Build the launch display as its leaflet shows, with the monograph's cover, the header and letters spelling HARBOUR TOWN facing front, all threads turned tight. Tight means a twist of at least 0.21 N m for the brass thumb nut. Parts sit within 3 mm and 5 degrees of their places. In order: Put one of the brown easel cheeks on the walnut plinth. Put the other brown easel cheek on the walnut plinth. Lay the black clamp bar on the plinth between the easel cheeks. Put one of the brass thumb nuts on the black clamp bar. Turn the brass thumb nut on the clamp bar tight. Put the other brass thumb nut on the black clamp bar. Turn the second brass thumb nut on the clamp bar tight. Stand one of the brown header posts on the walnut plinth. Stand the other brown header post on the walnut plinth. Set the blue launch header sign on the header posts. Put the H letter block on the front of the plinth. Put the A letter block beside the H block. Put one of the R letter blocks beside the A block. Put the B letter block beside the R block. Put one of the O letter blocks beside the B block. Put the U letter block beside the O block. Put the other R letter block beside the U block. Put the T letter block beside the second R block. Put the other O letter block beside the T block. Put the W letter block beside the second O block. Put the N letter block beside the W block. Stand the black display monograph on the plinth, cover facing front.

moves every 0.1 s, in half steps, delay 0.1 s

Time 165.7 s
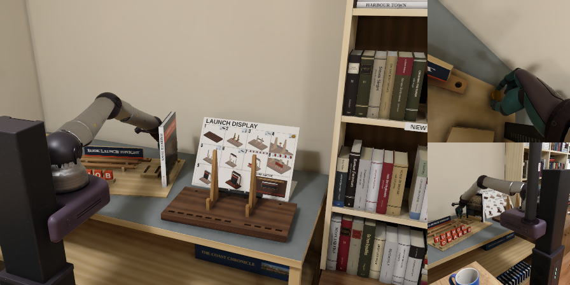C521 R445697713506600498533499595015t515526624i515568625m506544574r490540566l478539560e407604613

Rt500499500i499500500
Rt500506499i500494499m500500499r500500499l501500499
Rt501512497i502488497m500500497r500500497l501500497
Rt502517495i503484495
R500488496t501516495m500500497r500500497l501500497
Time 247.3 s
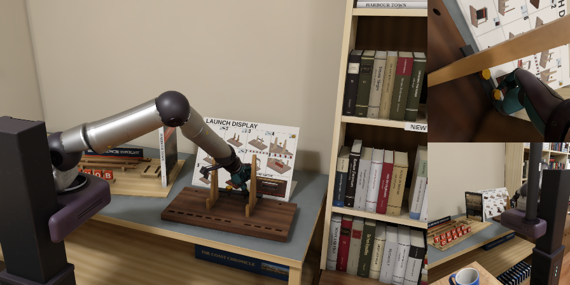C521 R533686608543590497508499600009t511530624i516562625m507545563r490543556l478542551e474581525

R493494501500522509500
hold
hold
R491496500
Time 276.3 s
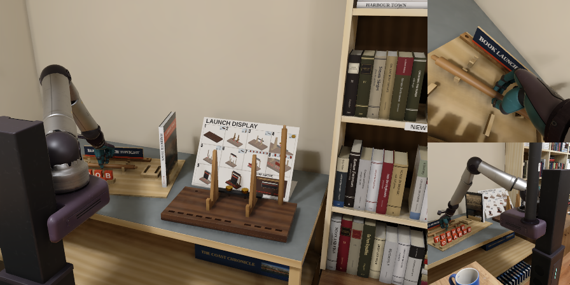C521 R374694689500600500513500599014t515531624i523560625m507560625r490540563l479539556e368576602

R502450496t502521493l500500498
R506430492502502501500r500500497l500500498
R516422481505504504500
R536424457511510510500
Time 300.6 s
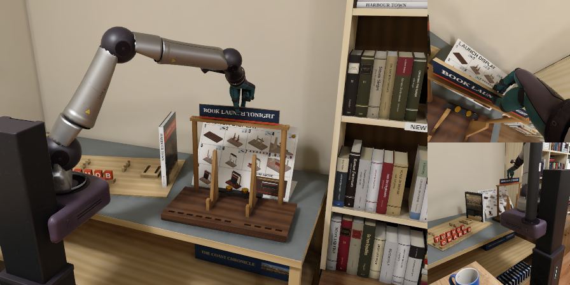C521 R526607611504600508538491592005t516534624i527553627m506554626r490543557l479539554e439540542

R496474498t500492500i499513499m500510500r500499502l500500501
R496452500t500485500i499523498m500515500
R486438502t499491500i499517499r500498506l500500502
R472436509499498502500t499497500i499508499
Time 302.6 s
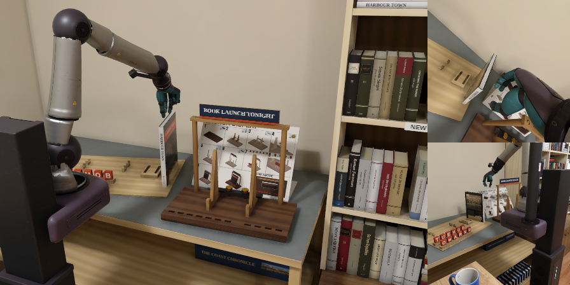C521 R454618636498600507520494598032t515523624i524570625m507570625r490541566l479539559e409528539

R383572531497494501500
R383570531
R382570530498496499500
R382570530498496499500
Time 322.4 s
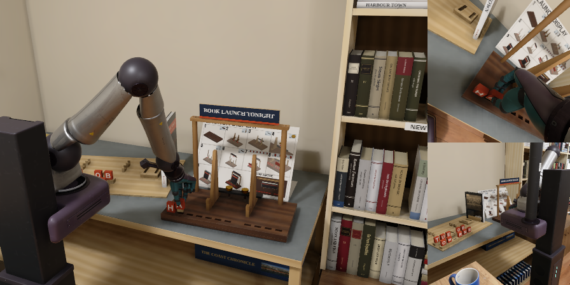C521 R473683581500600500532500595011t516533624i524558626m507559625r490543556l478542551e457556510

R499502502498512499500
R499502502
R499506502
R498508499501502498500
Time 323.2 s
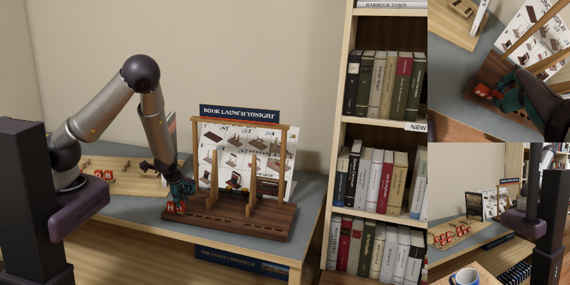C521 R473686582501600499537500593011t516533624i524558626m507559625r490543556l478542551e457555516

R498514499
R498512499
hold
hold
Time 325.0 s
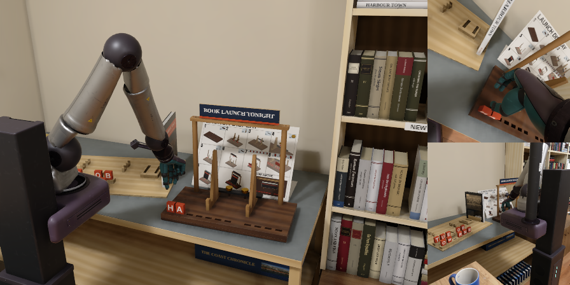C521 R460671595499600495532505595033t515523624i524571625m507570625r490540565l478540558e445543525

R390478580498490504500
R386484576499492502500l500500501
R384488575499494502500l500499501
R381490572499494502500
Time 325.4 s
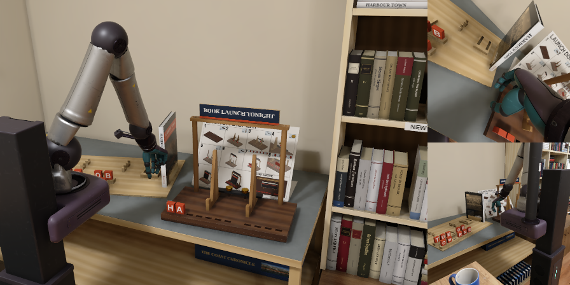C521 R442667609497600494527506596033t515523624i524571625m507570625r490541566l479540559e433537542

R380492569500494500500
R378494565502494501500
R377496563502494501500
R375498562502494501500
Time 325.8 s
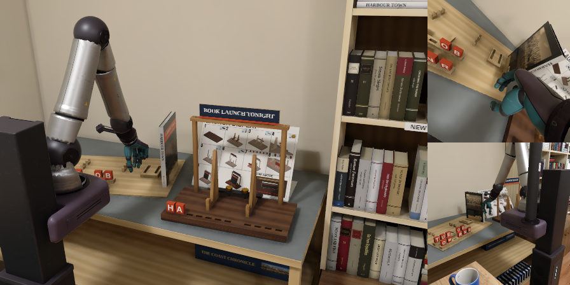C521 R422666621497600494524507597033t515523624i524571625m507570625r490541566l479539559e417534556

R376500560502494501500
R373504557503492499500
R372508554503492499500
R370512549503492499500
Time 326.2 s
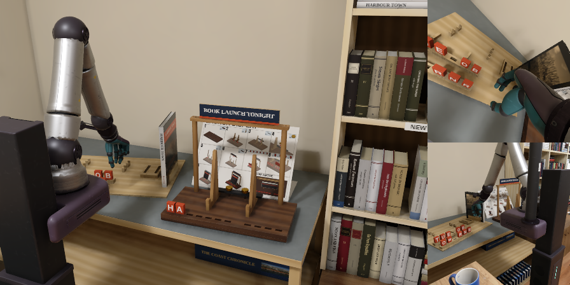C521 R401667631497600494521506598033t515523624i524571625m507570625r490541566l479539559e399535565

R368518543505492498500
R370526535505492498500
R372534527506492496500
R385544522506494496500
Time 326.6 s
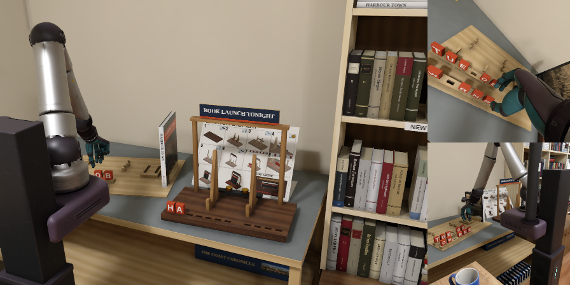C521 R379671639498600496517504599033t515523624i524571625m507571625r490541566l479539559e379539571

R403552518506494496500
R436556509505496498500
R465554503
R487538498
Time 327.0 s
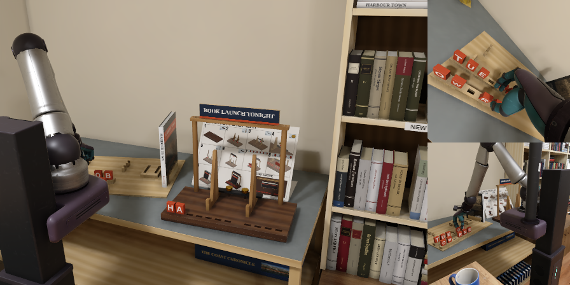C521 R364679642500600499514501599033t515523624i524570625m507571625r490541566l479539559e362547575

hold
hold
hold
hold
hold
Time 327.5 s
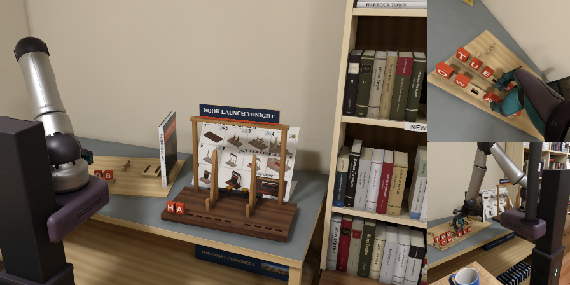C521 R363683642500600500513500599033t515523624i524570625m507571625r490541566l479539559e361550579

R504500497
R504500495e513498506
Re513498506
hold
hold
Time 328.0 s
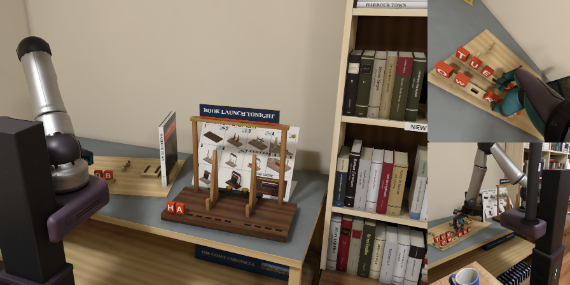C521 R363683642500600500513500599033t515523624i524570625m507571625r490541566l479539559e363550580

hold
R501512498t500505500i500495500m499496500
R501524498502500501500
R501532498i500495500m500496500
R501530498t500504500i500495500m500496500
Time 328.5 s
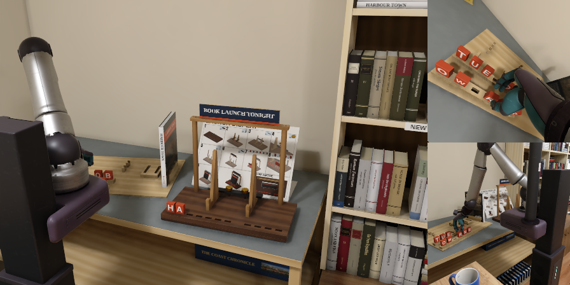C521 R363685642500600500513500599026t515526624i524567625m506568625r490541566l479539559e364551582

R501520498i500495500m500496500
Rt500504500i500495500m500496500
Rt500504500i500495500m500496500
Rt500504500i500495500m500496500
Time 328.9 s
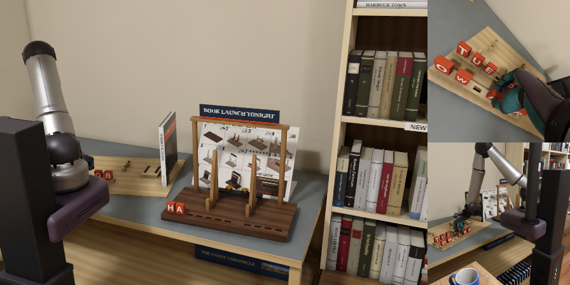C521 R363689642500600500513500599017t515530624i524561625m506563625r490541566l479539559e364554585

Rt500499500i500499500m500496500
R501496498t500501500i500498500m501500500
R502476496t501509498i499495499m500498499l500500499
R502450496t502517495i498492497m499495497r500500497l501500498
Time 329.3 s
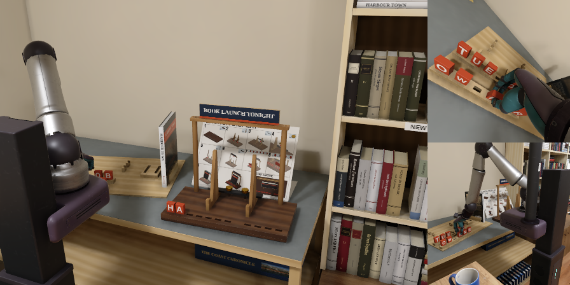C521 R363689642500600500513500599014t515530625i524559626m506560625r490541566l479539559e364554585

R504418495t502521493i498489496m499491496l501501497
R511394496r500500497
R522378495t502520493i498488496m500491496r500500497l501501497
R537374493r500500497
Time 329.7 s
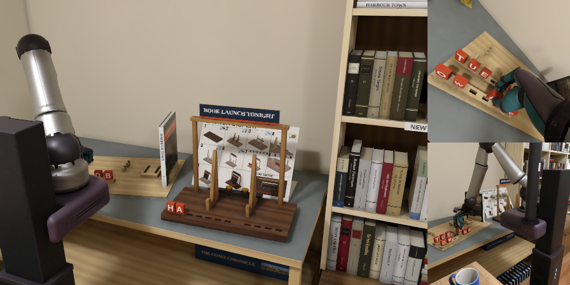C521 R364678642500600500513500599011t515533624i524558626m506560625r490541563l479540557e364547576

R558378490l500500498
R577390488500502500500r500500497l500500498
R598408485
R614428484500504500500t503520493r500501497l500501498
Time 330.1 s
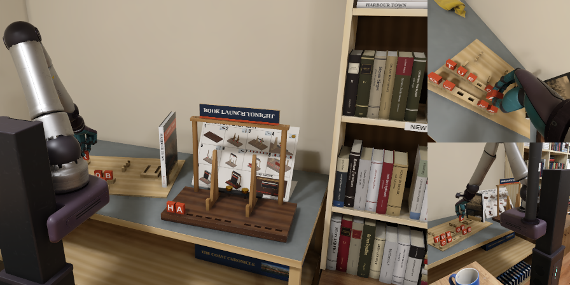C521 R372658641500600501514499599011t515533624i524558626m507560625r490541560l479540554e366536559

R627448481
R634462480500504500500
R636472476501506498500r499501499l500501499
R636478475
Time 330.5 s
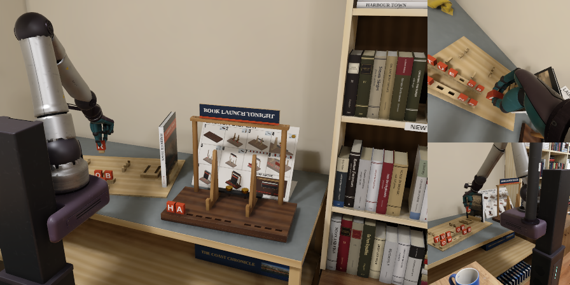C521 R392647638500600501516499599011t515533624i524558626m507560625r490541557l479541552e380530552

R635482469498506499500
R634484462500508500500e564494478
R629490449500510500500
R619494433500512500500
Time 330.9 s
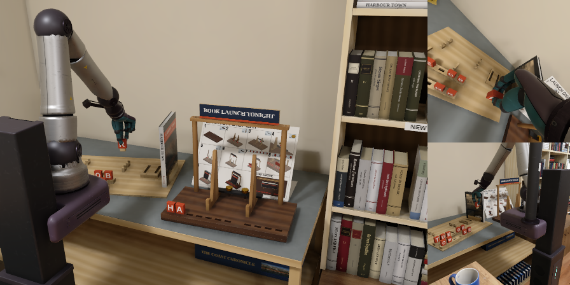C521 R415644634500600500519500598011t515533624i524558626m507560625r490542557l478542551e394528548

R610498418500512500500
R606498409500510500500
R602498403500508500500
R602498403500506500500
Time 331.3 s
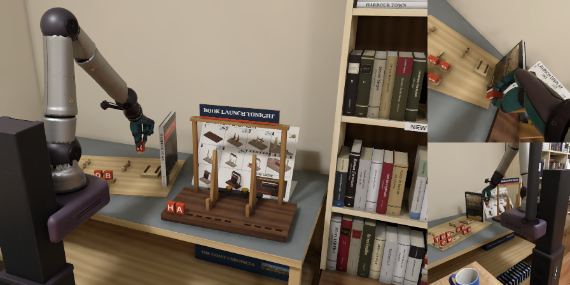C521 R434643622500600500526500597011t515533624i524558626m507560625r490542557l478542551e400527542

R602496403500506500500
R602496403
R601498404498504499500
R601504404498504499500
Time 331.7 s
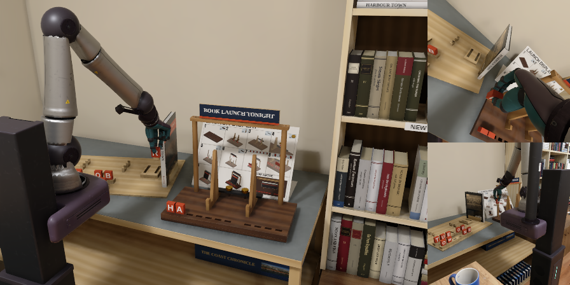C521 R451643606499600501529499596011t515533624i524558626m507560625r490542557l478542551e402527538

R599518405
R596536411500504500500
R585562419
R575584432
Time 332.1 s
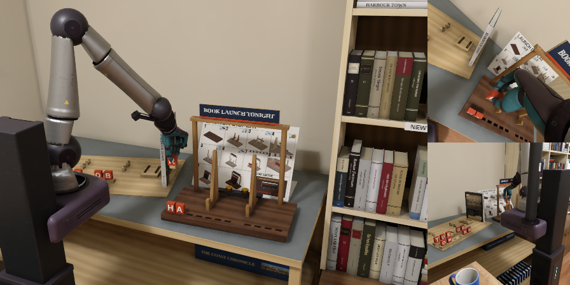C521 R468645590500600500531500595011t515533624i524558626m507560625r490542557l478542551e409528540

R558606444e616548545
R542618458498502499500
R527622471
R515618483
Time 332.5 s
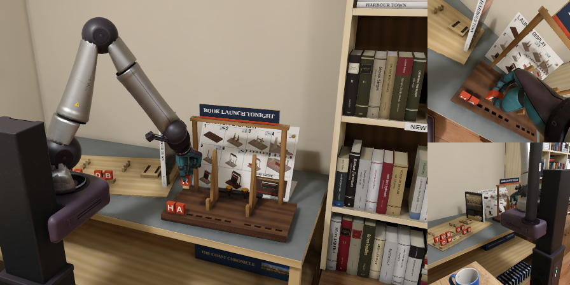C521 R479662580499600500532500595011t515533624i524558626m507560625r490542557l478542551e428536547

R508602488t504520493m499491497r500501499
R501582494
R500550496
R498524499
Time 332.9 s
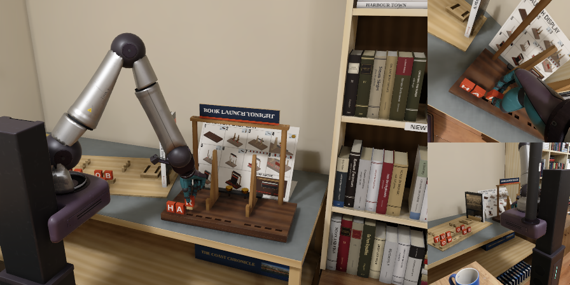C521 R481680578499600500532501595011t515533624i524558626m506559625r490543556l478542551e444547552

hold
hold
hold
hold
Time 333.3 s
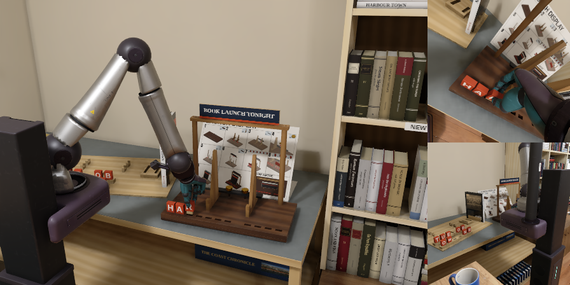C521 R481683578500600500532501595011t516533624i524558626m506559625r490543556l478542551e446549553

hold
R496498498
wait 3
R498498499502500501500
R498502499504504500500
R500506500506508501500
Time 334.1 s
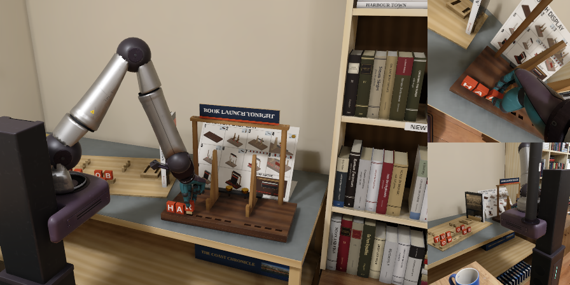C521 R481683578499600500532500595011t516533624i524558626m506559625r490543556l478542551e446549553

R500510500
R498512499
R498512499
R498514499
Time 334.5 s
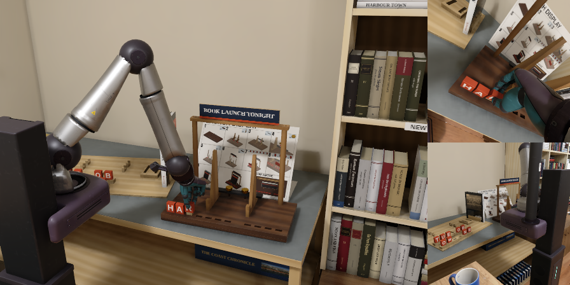C521 R481685579499600502535498593011t516533624i524558626m506559625r490543556l478542551e448550553

R498514499
R498514499
R498512499
hold
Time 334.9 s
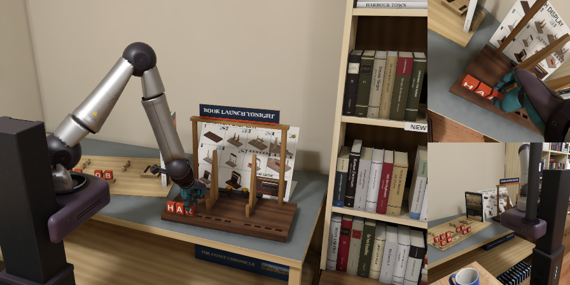C521 R481687579499600502535498594011t516533624i524558626m506559625r490543556l478542551e450552554

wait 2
Rt501513496i498492497m500495498
R498500499t500503499i500498499m500499499
Rt500498500i500502500m500502500
R499496497t500497500i500504500m500504500
R499476497t500494500i500509500m500507500r500500501l500500501
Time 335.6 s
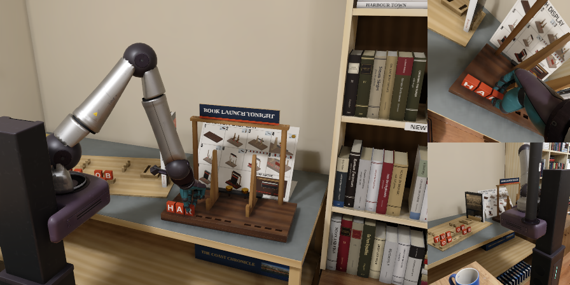C521 R481688579499600502535498593014t515531624i524560626m506560625r490543556l478542551e450553554

R496452498t500490500i500512500m500510500r500500503l501498503
R488422507t500494500i500509500m500507500r500499503l501498505
R476400517497498501500i500504500r500498506l500499504
R458390531r500499504l500499502
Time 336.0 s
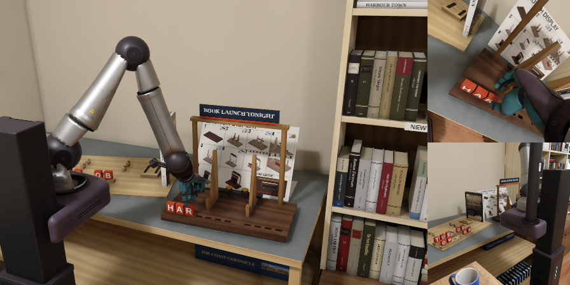C521 R480679579499600502535498594033t515523624i524571626m506570625r490542559l479540555e445548552

R446390543495496502500r500500504l500500502
R433396552r500500502
R425402559495494502500r500500502l500500502
R419410563495494502500r500500502
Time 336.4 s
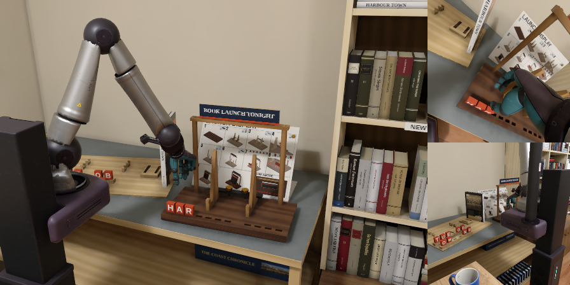C521 R471661587498600500534501594033t515523624i524571626m507570625r490541564l478540557e426535548

R413416565495494502500r500500502l500500502
R408424567496494503500r500499501l501500501
R403432569r500499501l501500501
R398442569499496502500
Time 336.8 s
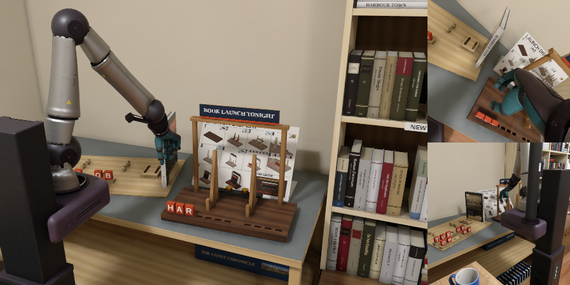C521 R457647598498600497530504595033t515523624i524571626m507570625r490541566l478539559e407528541

R394450569499494502500
R389458569499494502500
R387466568499494502500
R387476570
